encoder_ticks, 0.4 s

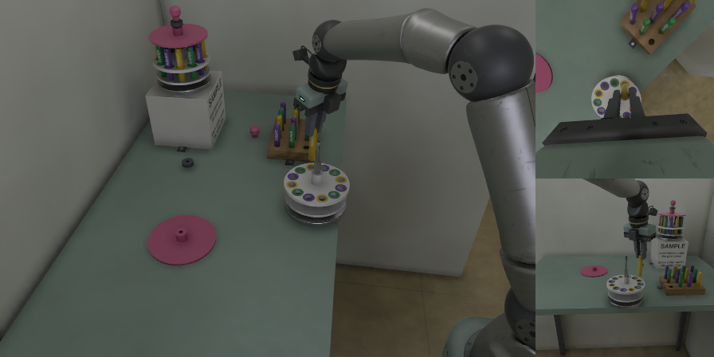R joints 37 24 -16 87 9 59 -12, 426 -429 184, 13 -12 -98, -67 -74 1, 15. Torso joints 464. Base. Camera 378 486 767, 13 -77 -62, -99 -16 -2
2465,2326,1866,3039,2150,2723,1907,15,464,0,0,2048

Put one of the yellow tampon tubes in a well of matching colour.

2466,2331,1869,3059,2158,2700,1903,14,464,0,0,2048
